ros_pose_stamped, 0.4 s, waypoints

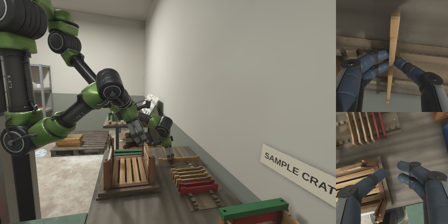R 465 -262 272, 45 -6 -89, -16 -99 -2, 18, tips 0 -18 146, 12 17 146, -12 17 146. L 661 23 40, 26 -5 -96, 2 100 -5, 4, tips 0 10 144, 12 -11 145, -12 -11 146. Base. Camera 393 -850 490, 26 95 -18, 97 -25 6
right_pose: {position: {x: 0.4646, y: -0.2620, z: 0.2715}, orientation: {x: 0.969, y: -0.082, z: 0.231, w: 0.009}}
right_gripper: {position: 0.0176}
right_thumb: {thumb_x: 0.0000, thumb_y: -0.0179, thumb_z: 0.1456}
right_index: {index_x: 0.0115, index_y: 0.0168, index_z: 0.1464}
right_middle: {middle_x: -0.0115, middle_y: 0.0168, middle_z: 0.1465}
left_pose: {position: {x: 0.6607, y: 0.0233, z: 0.0396}, orientation: {x: 0.004, y: 0.991, z: -0.026, w: 0.131}}
left_gripper: {position: 0.0044}
left_thumb: {thumb_x: 0.0000, thumb_y: 0.0104, thumb_z: 0.1439}
left_index: {index_x: 0.0115, index_y: -0.0112, index_z: 0.1455}
left_middle: {middle_x: -0.0115, middle_y: -0.0108, middle_z: 0.1459}
base: {forward: 0.0000, left: 0.0000, turn_left: 0.000}

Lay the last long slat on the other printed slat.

right_pose: {position: {x: 0.4646, y: -0.2617, z: 0.2716}, orientation: {x: 0.969, y: -0.082, z: 0.231, w: 0.009}}
right_gripper: {position: 0.0185}
right_thumb: {thumb_x: 0.0000, thumb_y: -0.0176, thumb_z: 0.1448}
right_index: {index_x: 0.0115, index_y: 0.0169, index_z: 0.1464}
right_middle: {middle_x: -0.0115, middle_y: 0.0169, middle_z: 0.1465}
left_pose: {position: {x: 0.6607, y: 0.0231, z: 0.0466}, orientation: {x: 0.004, y: 0.991, z: -0.026, w: 0.131}}
left_gripper: {position: 0.0006}
left_thumb: {thumb_x: 0.0000, thumb_y: -0.0146, thumb_z: 0.1289}
left_index: {index_x: 0.0115, index_y: 0.0088, index_z: 0.1355}
left_middle: {middle_x: -0.0115, middle_y: 0.0115, middle_z: 0.1348}
base: {forward: 0.0001, left: 0.0000, turn_left: 0.000}
